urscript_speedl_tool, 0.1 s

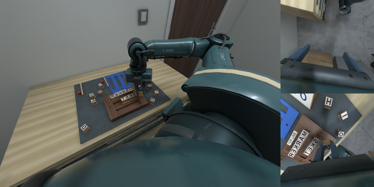R 3 335 343, 8 100 0, 98 -8 -16, 21. L -528 288 -170, -1 100 1, 48 1 -88, 110. Base. Head -46 46. Camera 435, 0 72 70, 100 0 0

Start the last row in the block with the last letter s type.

speedl(in_tool([-0.053, -0.009, 0.008, -0.02, -0.16, 1.76]), a=5) # right
rq_move(255) # right
speedl(in_tool([0.000, 0.000, 0.000, 0.00, 0.00, 0.00]), a=5) # left
rq_move(0) # left
set_base([0.000, 0.000, 0.00])
set_head([0.00, 0.00])
